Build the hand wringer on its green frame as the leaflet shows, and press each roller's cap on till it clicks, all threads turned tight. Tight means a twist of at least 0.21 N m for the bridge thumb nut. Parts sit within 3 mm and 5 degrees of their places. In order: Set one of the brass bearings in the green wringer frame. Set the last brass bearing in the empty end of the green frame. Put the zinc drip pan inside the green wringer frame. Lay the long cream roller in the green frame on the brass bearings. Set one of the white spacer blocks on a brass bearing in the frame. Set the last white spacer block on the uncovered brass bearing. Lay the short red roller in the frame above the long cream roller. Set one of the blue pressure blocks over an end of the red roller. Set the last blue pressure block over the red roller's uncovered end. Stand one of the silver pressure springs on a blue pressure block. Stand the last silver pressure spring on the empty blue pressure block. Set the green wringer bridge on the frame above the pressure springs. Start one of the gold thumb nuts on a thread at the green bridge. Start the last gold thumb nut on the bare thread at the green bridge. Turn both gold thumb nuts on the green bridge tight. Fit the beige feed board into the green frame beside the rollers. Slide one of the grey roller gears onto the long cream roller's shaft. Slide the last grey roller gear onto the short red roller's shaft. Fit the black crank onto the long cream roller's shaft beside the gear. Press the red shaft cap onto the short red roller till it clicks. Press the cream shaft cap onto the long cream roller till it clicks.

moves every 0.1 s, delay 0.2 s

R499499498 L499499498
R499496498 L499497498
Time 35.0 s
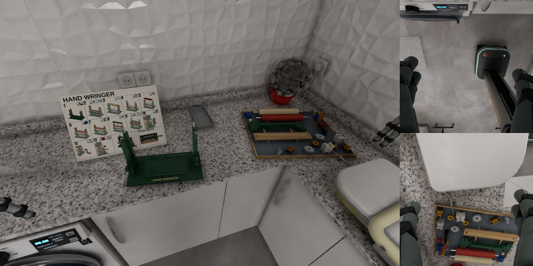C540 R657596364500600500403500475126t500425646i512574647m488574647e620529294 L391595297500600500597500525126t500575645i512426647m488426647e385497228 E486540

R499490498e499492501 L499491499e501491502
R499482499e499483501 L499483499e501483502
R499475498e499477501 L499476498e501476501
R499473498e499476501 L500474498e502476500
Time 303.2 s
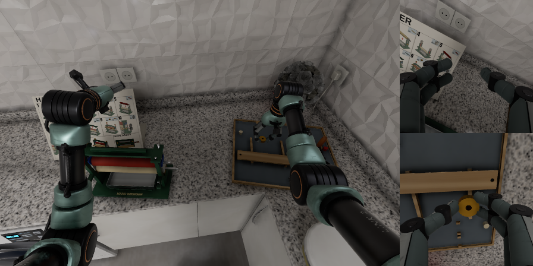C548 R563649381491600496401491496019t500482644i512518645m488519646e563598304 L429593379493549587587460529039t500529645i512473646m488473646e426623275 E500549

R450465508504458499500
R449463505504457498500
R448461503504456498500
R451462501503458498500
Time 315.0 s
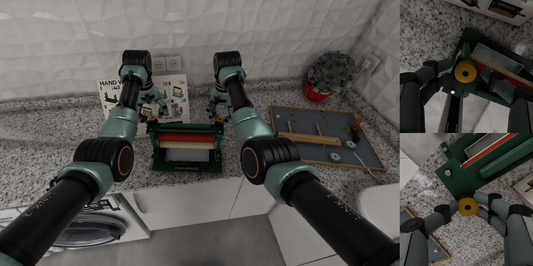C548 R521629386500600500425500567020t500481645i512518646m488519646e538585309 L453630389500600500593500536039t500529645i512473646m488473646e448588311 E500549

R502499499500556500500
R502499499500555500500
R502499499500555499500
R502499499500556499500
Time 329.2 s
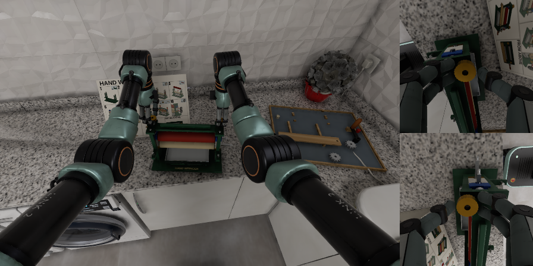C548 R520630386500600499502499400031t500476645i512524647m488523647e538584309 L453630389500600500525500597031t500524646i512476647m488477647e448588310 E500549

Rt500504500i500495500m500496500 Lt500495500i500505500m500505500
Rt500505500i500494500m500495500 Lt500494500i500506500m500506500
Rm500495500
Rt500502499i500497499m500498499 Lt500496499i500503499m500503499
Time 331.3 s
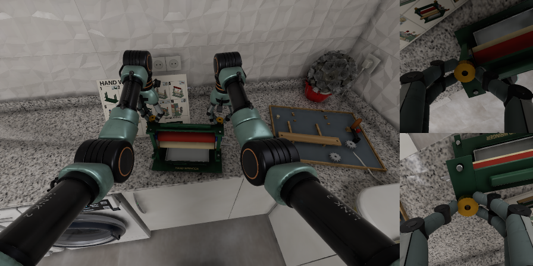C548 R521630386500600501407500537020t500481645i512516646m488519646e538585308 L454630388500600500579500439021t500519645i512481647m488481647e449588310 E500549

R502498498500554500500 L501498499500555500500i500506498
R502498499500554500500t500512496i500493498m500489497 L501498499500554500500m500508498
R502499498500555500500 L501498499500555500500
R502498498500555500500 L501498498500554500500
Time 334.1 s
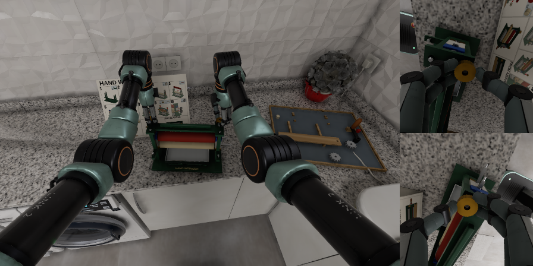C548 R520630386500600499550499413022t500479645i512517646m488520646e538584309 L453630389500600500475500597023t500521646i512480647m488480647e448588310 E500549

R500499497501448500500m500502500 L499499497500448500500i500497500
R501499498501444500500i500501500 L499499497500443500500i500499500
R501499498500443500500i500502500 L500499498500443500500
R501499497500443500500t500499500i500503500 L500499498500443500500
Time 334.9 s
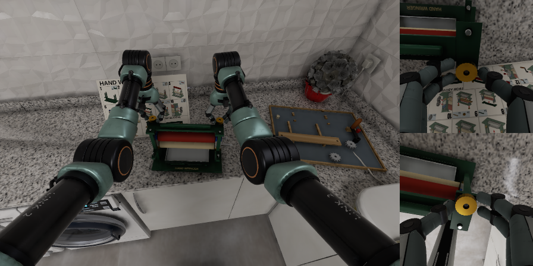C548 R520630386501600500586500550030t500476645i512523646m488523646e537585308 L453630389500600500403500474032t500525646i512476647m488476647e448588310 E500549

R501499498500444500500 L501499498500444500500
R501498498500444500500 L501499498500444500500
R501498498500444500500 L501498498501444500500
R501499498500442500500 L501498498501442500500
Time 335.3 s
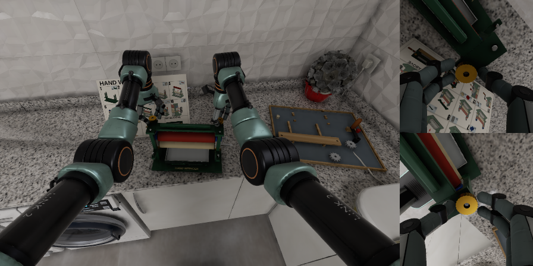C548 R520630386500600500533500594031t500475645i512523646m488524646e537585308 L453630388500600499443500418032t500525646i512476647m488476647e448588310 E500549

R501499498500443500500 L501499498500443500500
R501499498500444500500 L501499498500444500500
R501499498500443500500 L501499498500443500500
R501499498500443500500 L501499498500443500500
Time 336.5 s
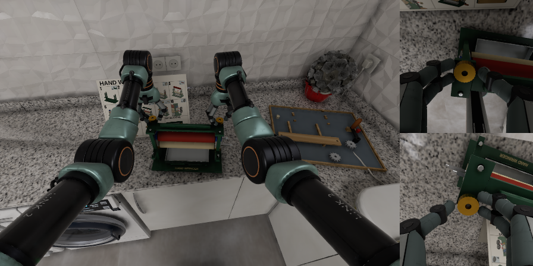C548 R521630386500600500419500441031t500475645i512523646m488524646e538585309 L454630389500600500593500536032t500525646i512476647m488476647e448588310 E500549

R500499498500445500500 L500499498500445500500
R500499499500452500500 L500499498500452500500
R500499498500463500500 L500498498500463500500
R500498498500478500500 L500498498500478500500
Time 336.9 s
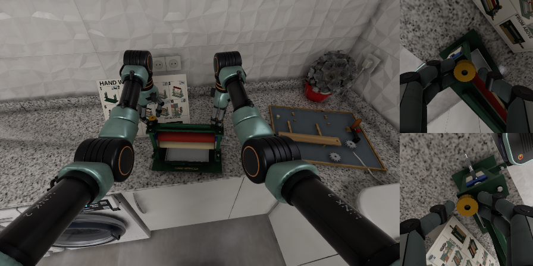C548 R521630386500600500482500402031t500475645i512523646m488524646e538584309 L454630389500600500543500590032t500525646i512476647m488476647e448588310 E500549

hold
hold
L500499498
R501499498t500504500i500497500m500496500 Lt500495500i500505500m500505500
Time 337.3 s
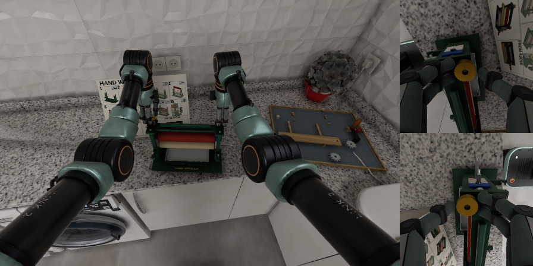C548 R520630386500600499502499400031t500475645i512523646m488524646e538584309 L453630389500600500525500597032t500525646i512476647m488476647e448587310 E500549

Rt500505500i500496500 Lt500494500m500506500
Rm500496500 Li500505500
Rt500504500i500496500m500496500 Lt500497499i500503499m500503499
Rt500503499i500499500m500498500 Lt500493497i500506498m500505498
Rt500512495i500493497m500492497 Lt500492496i500507497m500505497
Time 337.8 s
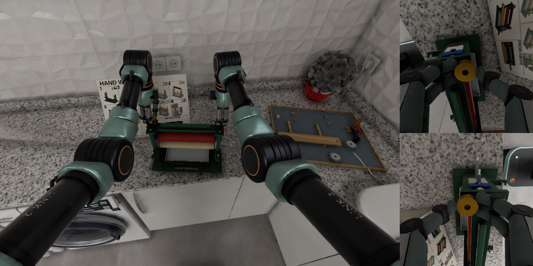C548 R521630386500600499501499400024t500479646i512520646m488520646e538584309 L453630389500600500525500597023t500520646i512479647m488481647e448587310 E500549

R501499498500502500500t500521491i500486495m500485494 L500498498501502500500t500493497i500506498m500504498
R501499497500513500500t500521491i500485495m500484494 L501498498501513500500t500491497i500508497m500506498
R501498497501526500500t500521491i500485495m500484494 L501498498500526500500t500489496i500510497m500508498
R501498497501539500500 L501498498500539500500t500488496i500512497m500509498
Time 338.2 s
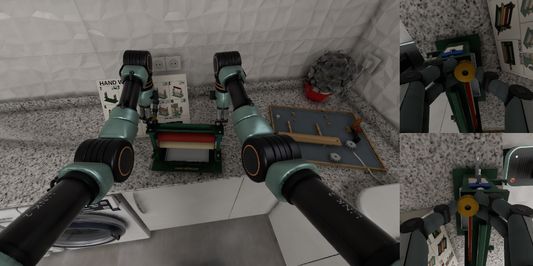C548 R521630386500600499490499401020t500481645i512518645m488519646e538584309 L453630389500600500536500593020t500519645i512480646m488483646e448588310 E500549

R501498497500549500500t500520491i500486495 L501498498500549500500
R501498497500554500500t500519492 L501498498500554500500t500489496
R501498498500554500500i500487496m500485495 L501498498500554500500i500512496m500509497
R500498498500554500500 L500498498500555500500
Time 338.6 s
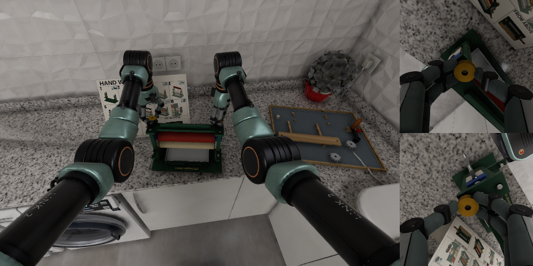C548 R521630386500600500428500430020t500481645i512518646m488519646e538585309 L454630389500600500587500549020t500518645i512480647m488483646e448588310 E500549

R501498498500554500500 L501498498500555500500
R501498498500555500500 L501498498500555500500
R500498498500555500500t500517493 L501498499500554500500t500490497i500510497m500507498
R500498498501555500500i500487495m500486495 L501498499500555499500t500491497
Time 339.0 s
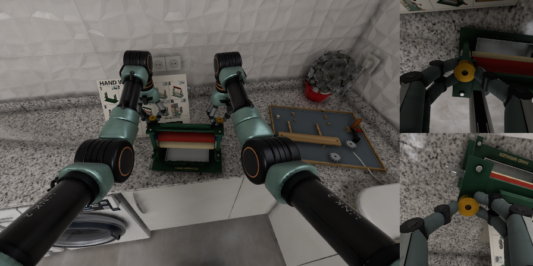C548 R521630386500600500401500490020t500481645i512518646m488519646e538585309 L453630388500600500599500483020t500518645i512480647m488483646e449588310 E500549

R501498498501555500500 L501498499500555499500
R501498499500555500500i500488496 L501498499500555500500t500492497i500509497m500506498
R501498499500555500500t500516494m500487496 L501498499501555500500i500508497
R501498499500555500500 L502498499500555500500t500492497m500504498
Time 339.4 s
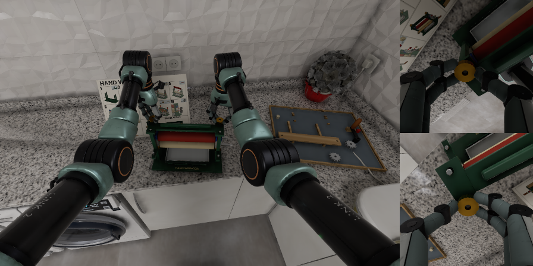C548 R521630386500600500422500563020t500481645i512518646m488519646e538586308 L453630388500600499559500419020t500519645i512480647m488483646e449588310 E500549

R501498499500554500500 L502498498500555500500t500493498i500507498
R502498499500554500500t500516494i500489496m500488496 L502498499500554500500t500492497
R502498499500555500500t500515494i500490497m500489496 L502498498500555500500
R502499498500555500500i500491497m500490496 L502498498500555500500t500491497i500508498m500506499
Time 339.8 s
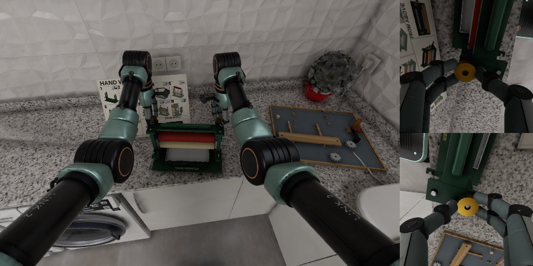C548 R521630386500600500488500599020t500480645i512518646m488518646e538585308 L453630388500600500485500401020t500519645i512481646m488483646e449588310 E500549

R502498498500555500500t500514494 L502498498500555500500t500490496i500509497m500506498
R502498498500556500500t500514495i500492497 L502498498500556500500
R502498498500554500500m500490497 L502498498500554500500
R503498498500553500500 L502498498500553500500
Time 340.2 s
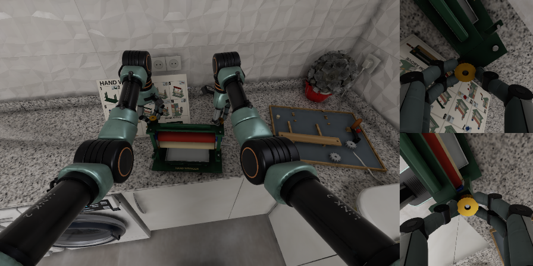C548 R520630386500600499563500578021t500480645i512518646m488518646e538584308 L453630388500600500419500441020t500519645i512481646m488483646e448588310 E500549

R503498498500553500500 L502498498500554500500
R502499498500554500500 L502498498500555500500
R502499498500554499500 L502498498500554501500t500491497i500508498m500504499
R502498497500555500500 L502498498500555501500t500493498i500507498m500503499
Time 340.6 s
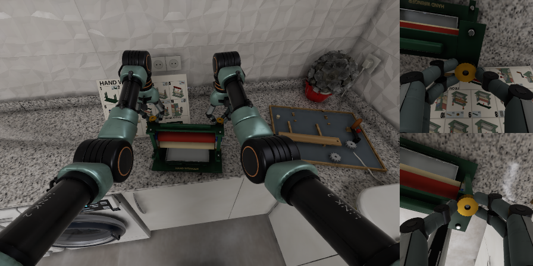C548 R520630386500600499600500504021t500480645i512518646m488518646e538584308 L453630389500600499403500523020t500519645i512481646m488484646e448588310 E500549

R502498497500555500500 L502498498500555500500
R502498497500554500500 L501498498500554500500
R502498497500553500500 L501498498500553500500t500492497
R502498497500545500500t500513495m500491497 L501498498501545500500
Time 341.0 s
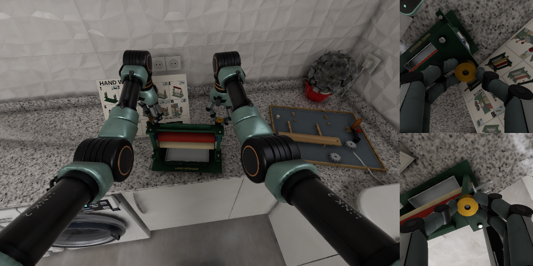C548 R520630386500600499573500432021t500480645i512518646m488518646e538584309 L453630389500600499448500585020t500519645i512480647m488483646e448588310 E500549

R501498497500535500500 L501498498501535500500
R501498497500521500500 L501498498500521500500
R501498497500508500500 Li500508497m500505498
Lt500492497i500509497
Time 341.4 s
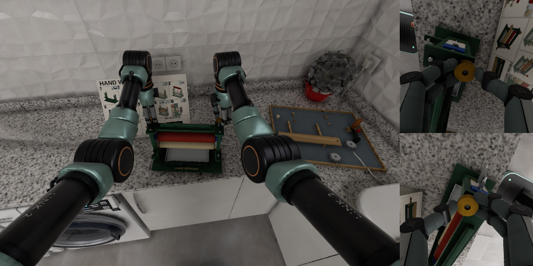C548 R520630386499600500539500408021t500480645i512518646m488518646e538584309 L453630389500600500487500599020t500519645i512480647m488483646e448588310 E500549

hold
R501498497500499500500t500510496i500494498m500493497 Lt500493498i500507498m500504499
R501498497500494500500t500504499i500498499m500498499 L501498498501495500500t500498499i500502499m500501499
R501498497500487500500t500499500i500501500m500501500 L500498497501487500500t500501500i500499500m500499500
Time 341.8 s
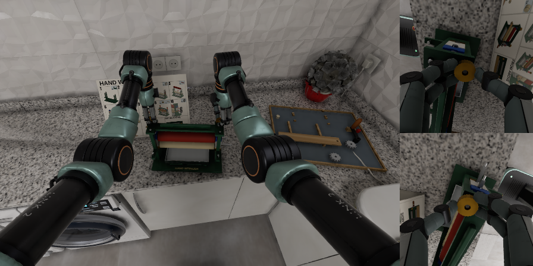C548 R521630386500600499540500408021t500480645i512518646m488518646e538584309 L453630389500600500486500599020t500519645i512480647m488483646e448587310 E500549

R500498497500476500500t500498500i500502500m500502500 L500498497500476500500t500502500i500498500m500498500
R500499497500465500500t500497500i500503500m500504500 L500498497500465500500t500503500i500497500m500497500
R500499497501455500500i500503500 L500499498500455500500t500503500i500496500m500497500
R500499497501448500500i500502500 L500499497500447500500i500498500
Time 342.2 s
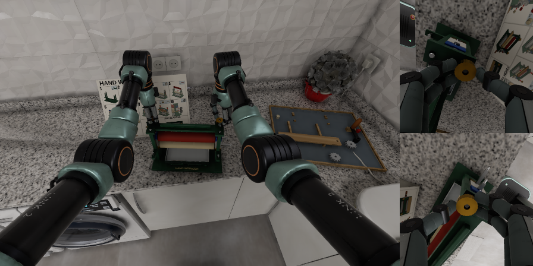C548 R520630386500600499572499430027t500477646i512520646m488521646e538584309 L453630389500600500450500586026t500522645i512478647m488480646e448588310 E500549

R500499497500444500500t500499500i500502500m500502500 L500499497500443500500
R500499497500444500500t500499500 L500499497500443500500t500501500m500498500
R501499498500444500500 L500499498500444500500m500498500
R501499498500443500500 L500499498500443500500
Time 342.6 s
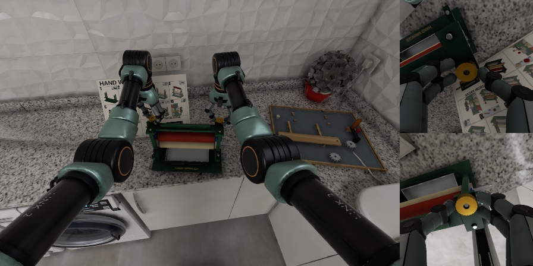C548 R520630386500600500600500492030t500476646i512522646m488523646e537584309 L453630389500600500406500534030t500524645i512476647m488478646e448588310 E500549

R501499497500443500500i500501501 L500498498500443500500
R501499497500443500500 L500499497501443500500
R501499497500443500500 L501498497501443500500t500501500
R501498497500443500500 L501499497500443500500
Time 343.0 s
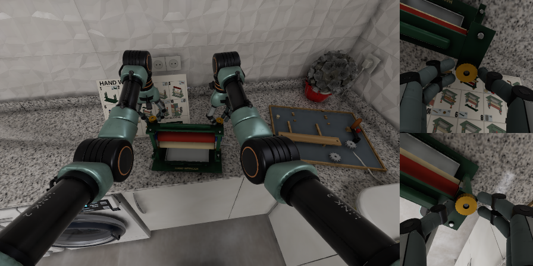C548 R520630386501600500574500567031t500475646i512524647m488524646e537585308 L453630388500600500411500454031t500524645i512476647m488477646e448588310 E500549

R501499497500444500500 L501498498500443499500
R501499498500443500500 L501499498500443500500
R501499498500443500500 L501499498500443500500
R501498499500444500500 L501499498501444500500
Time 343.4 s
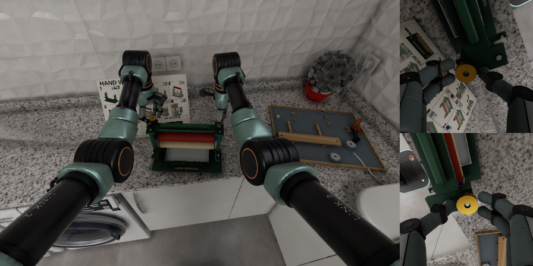C548 R521630386501600500502500600031t500475646i512524647m488524646e537585308 L453630388500600499473499404032t500525645i512476647m488477646e448588310 E500549

R502499498500443500500 L501499498501442500500
R501498498500443500500 L501499498500442500500
R501499498500443500500 L501498499500443500500
R501499499500443500500 L501498499501443500500
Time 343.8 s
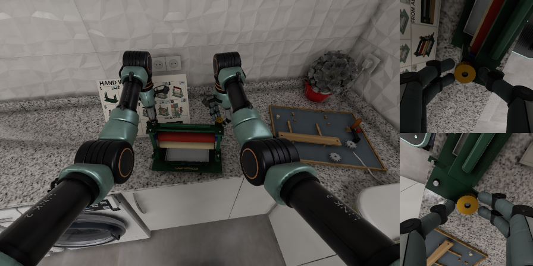C548 R521630386500600500423500564031t500475646i512524647m488524646e537586308 L453630388500600500559500419032t500525645i512476647m488477646e448588310 E500549

R501499499500443500500 L500499499501443500500
R501498499500443500500 L501499498500442500500
R501498498500442500500 L500499498500442500500
R500499498500445500500 L500499499500445500500
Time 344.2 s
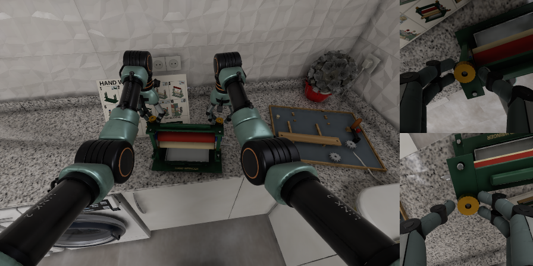C548 R521630386500600500400500497031t500475646i512524647m488524646e538585308 L454630389500600500598500479032t500525645i512476647m488477646e448588310 E500549

R500499498500452500500 L500499499500452500500
R500499499500463500500 L500498499501463500500
R501499498500479500500 L500498498501479500500
R501499498500492500500 L501499498500492500500
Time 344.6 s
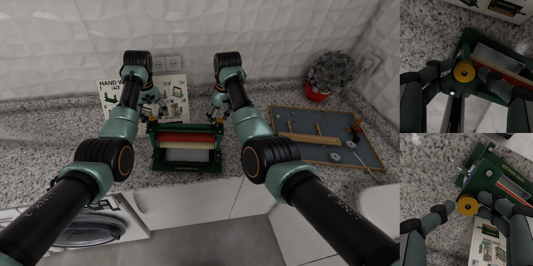C548 R521630386500600500424500435031t500475646i512524647m488524646e538584309 L453630389500600500590500545032t500525645i512476647m488477646e448588310 E500549

hold
L501499498500500500500
Rt500505500i500495500m500496501 Lt500496500i500504500m500504500
Rt500512500i500487500m500489501 Lt500488500i500512500m500511500
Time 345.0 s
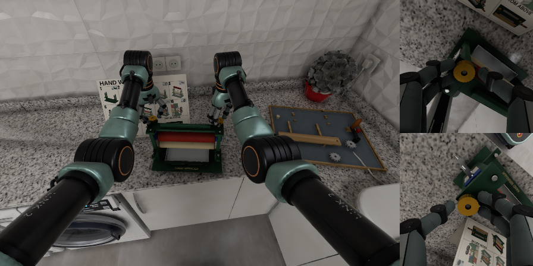C548 R521630386500600500429500430031t500475646i512524647m488524646e538584309 L454630389500600500586500551032t500525645i512476647m488477646e448588310 E500549

Rt500512500m500488500 Li500512500m500511500
Rt500502499i500498499m500498499 Lt500499499i500501499m500501499
Rt500510494i500493495m500492495 Lt500491495i500506496m500507496
Rt500520488i500486492m500485492 Lt500481490i500514493m500514493
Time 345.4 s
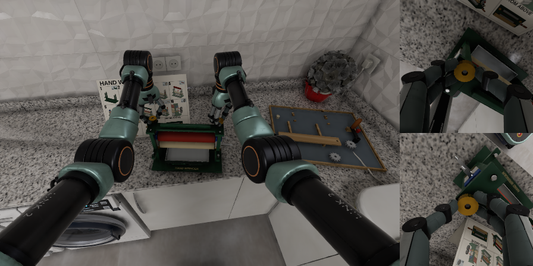C548 R521630386500600500429500430021t500481647i512518648m488519648e538584309 L454630389500600500586500551022t500520647i512481648m488481648e449588311 E500549

R501499498501502500500t500524487i500482492m500482492 L501498498500502500500t500476488i500518492m500518492
R501498498501512500500 L500497498500512500500t500478489m500518493
R501497497500524500500t500523489i500481492m500480492 L500497497500524500500t500477489i500519493m500520493
R501497497500537500500 L501497497501537500500t500479491i500517494m500518494
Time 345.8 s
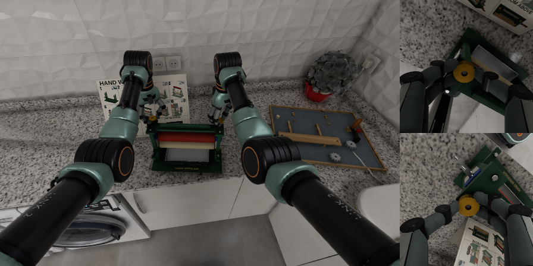C548 R521631386500600500424500435018t500483644i512517646m488519646e538585308 L454630389500600500589500546020t500518644i512482646m488481646e448588310 E500549

R501497497500545500500 L501497497501546500500t500484494i500512496m500514496
R500497497501548500500 L501497497500549500500
R500497498501550500500 L501498498500551500500m500514495
R500497498500550500500 L500498498500551500500
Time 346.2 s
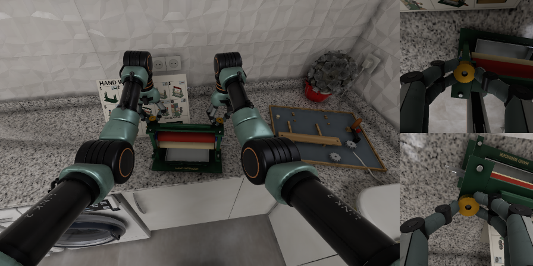C548 R521631386500600500401500488018t500483644i512517646m488519646e538585308 L454630388500600500599500487020t500518645i512482646m488481646e449588310 E500549

R500497498500550500500 L500498498500551500500t500483492i500514495m500516494
R501497498500550500500 L500498498500551500500t500484493i500513496m500515495
R501497498500549500500 L500498498500550500500i500512496m500514495
R501497499500550500500 L500498498500551500500t500481492i500514495m500516494
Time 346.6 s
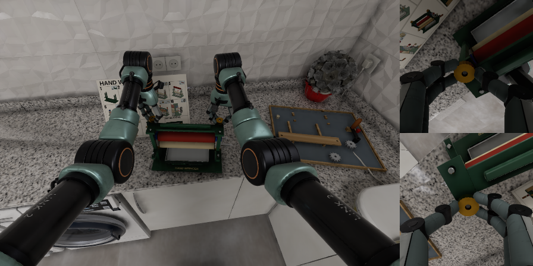C548 R521631386500600500417500556018t500483644i512517646m488519646e538586308 L453630388500600500566500425020t500519645i512482646m488481646e448589310 E500549

R501497499500549499500 L500498499500549500500t500482492i500513495m500515494
R501497499500547499500 L501498499500547500500t500483493i500512496m500514495
R501497499501541500500 L501497499500542500500t500482493i500513496m500515495
R502497499501535500500 L501497499500536500500t500479491i500515495m500517494
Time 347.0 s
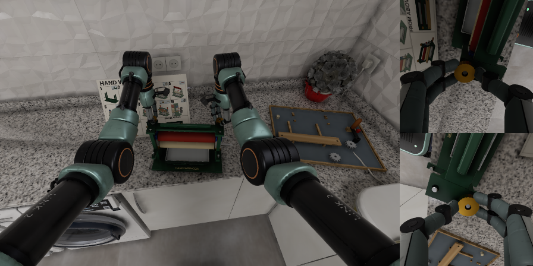C548 R521631386501600500472501596018t500483644i512517646m488518646e538585308 L453631388500600500501500400020t500519645i512482646m488481646e448589310 E500549

R502497499500531500500 L501498499500531500500t500477489i500517493m500518493
R502497499500529500500 L501498499500528500500t500475488i500518493m500519493
R502497499500527500500 L501498499500527500500
R502497499500521500500 L502498499500521500500m500518493
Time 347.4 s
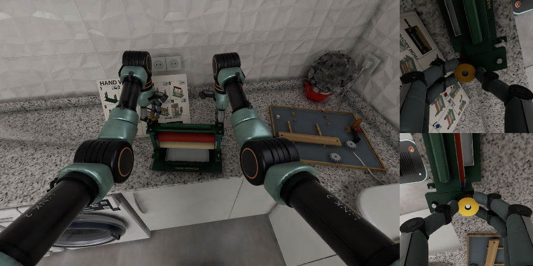C548 R520631386500600500519500598018t500482644i512517646m488518646e538585308 L453630388500600499456500410020t500519645i512482646m488483646e448588310 E500549

R502499498500498500500 L501499498500498500500
hold
hold
hold
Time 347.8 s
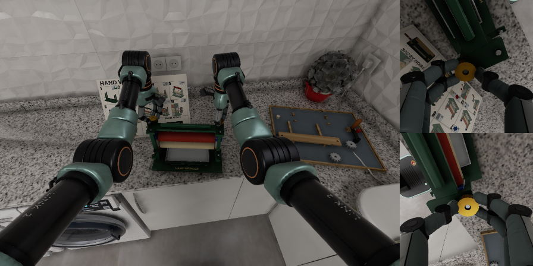C548 R520631386501600500527500596018t500482644i512517646m488518646e538585308 L453630388501600500448500414019t500519645i512482646m488484646e448588310 E500549

hold
R502499498500511500500 L503498497500511500500
R501499498500521500500 L503498497500520500500
R502499498500517500500 L503499497500516500500
L503499497i500520491m500515493
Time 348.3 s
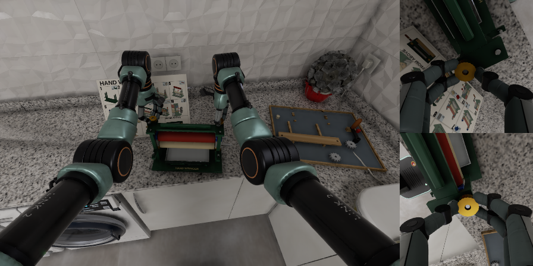C548 R520631385501600499540500591018t500482644i512516645m488518646e538585308 L453630388501600500437500423018t500518645i512481647m488485646e448588310 E500549

R502499498
hold
R502499498500502501500 L503498497499502501500
R502499498500510501500 L503498497500510501500
R502499498501517500500 L503498497500516500500
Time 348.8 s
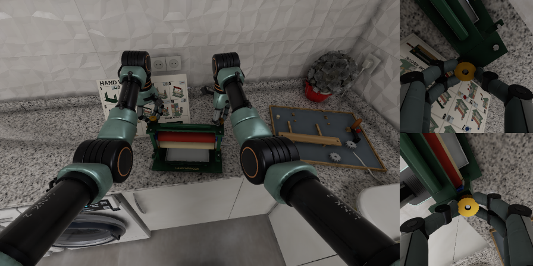C548 R520631386500600499546500589018t500482644i512516645m488518646e538585308 L453630389500600500432500427018t500518645i512481646m488485646e448588310 E500549

R502498498501513500500i500483494m500481493 L503498497500513500500m500514494
R502498498500506500500
hold
hold
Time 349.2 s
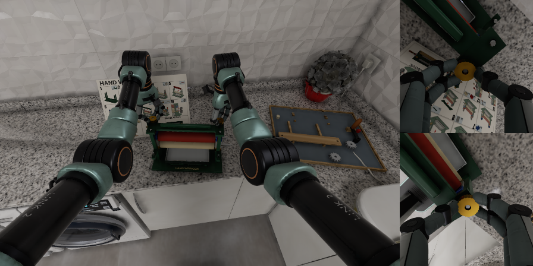C548 R520631386500600500558500581018t500482644i512517646m488518646e538585308 L453630389500600500422500438018t500518644i512480646m488485645e448588310 E500549

R502499498500510500500 L503498496499510500500
R502499499500518500500 L503498496499517500500
R502499499500515500500 L503498496500514500500
L503498496500506500500t500477489i500522491
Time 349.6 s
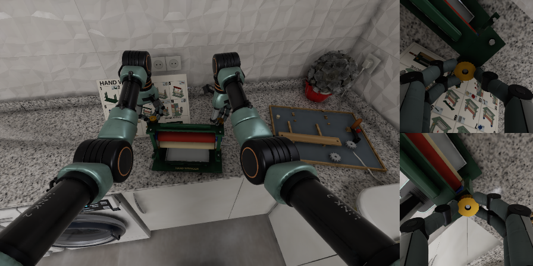C548 R520631386500600499565500576018t500482644i512516646m488518646e538584308 L453630389500600500417500444018t500518644i512480646m488485645e448588310 E500549

hold
hold
R502498498501514500500 L504498496499514500500
R502498499501527500500 L504498496499527500500
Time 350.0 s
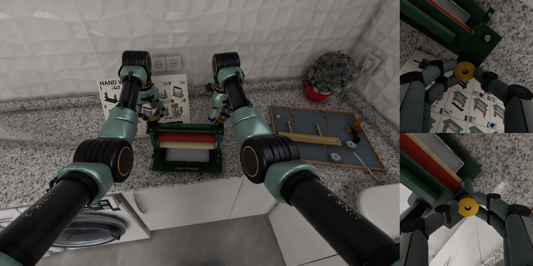C548 R520631386500600499571500570018t500482644i512516646m488518646e538584309 L453630389500600500412500452018t500518644i512480646m488485645e448588310 E500549

R503498499500533500500 L504498496500534500500
R503498499500531500500 L503498496500532500500
R503498499501521500500 L503498496499521500500
R503498499501510500500
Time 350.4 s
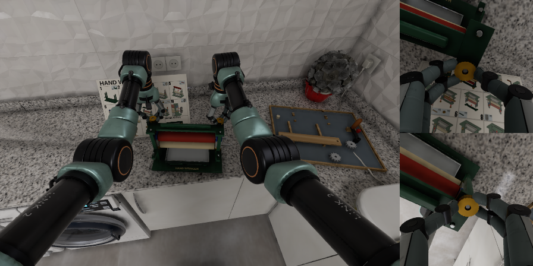C548 R520631386500600499591500542018t500482644i512516646m488518646e538584309 L453630389500600500401500485018t500518644i512480646m488485645e448588310 E500549

hold
L502498495500501500500m500513495
hold
hold
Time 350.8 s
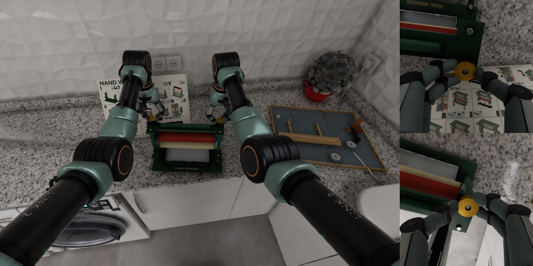C548 R520631386500600499595500530018t500482645i512516646m488519646e538584309 L453630389500600500400500497018t500518645i512480646m488485645e448588310 E500549

L503498496499508500500
L503498496499515500500
L503498495500512500500
L502498495
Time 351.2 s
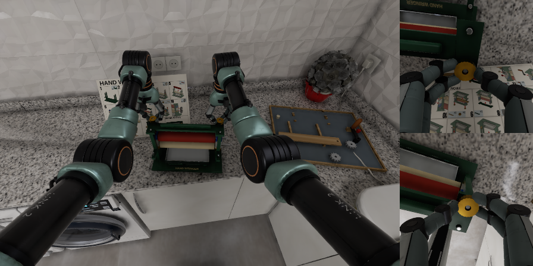C548 R520631386500600499595500530018t500482645i512516646m488519646e538584309 L453630389500600500400500504018t500518645i512480646m488486645e448587310 E500549

hold
hold
R502499497500500500500 L502498497500500500500
hold
